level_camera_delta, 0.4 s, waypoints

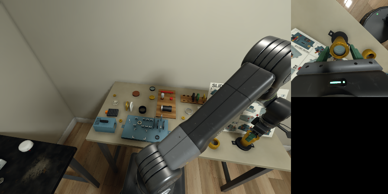R 577 649 357, 1 100 0, -84 1 -54, 67. Base. Camera 751, 0 70 71, 100 0 0

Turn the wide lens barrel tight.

R500500500500401500500 B500500500
